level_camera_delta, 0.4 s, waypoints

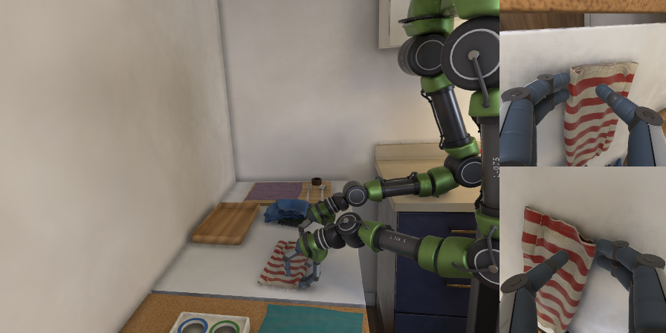R 163 612 1121, -38 91 14, 93 38 5, 33, tips 0 -26 145, 12 25 147, -12 24 147. L 86 612 914, -42 89 16, -84 -45 31, 32, tips 0 25 146, 12 -24 147, -12 -24 147. Base. Camera 644, -2 27 96, 100 9 0

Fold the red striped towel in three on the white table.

R525495498498500494499t500500500i500500500m500500500 L524494491499500497499t500499500i500500500m500501500 B500500500
